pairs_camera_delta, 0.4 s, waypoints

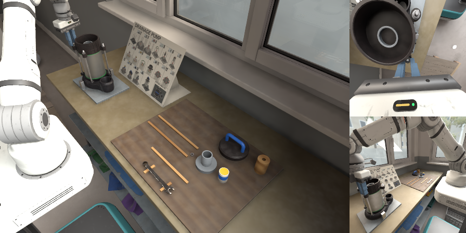R -507 -368 1234, 0 72 69, -55 57 -60, 14. Base. Camera 809, -1 -73 -68

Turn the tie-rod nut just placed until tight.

position x=-1 y=+2 z=-3 rotation rx=-0.4 ry=-34.3 rz=-32.5 grip=+14 | base forward=+0 left=+0 turn_left=+0.0
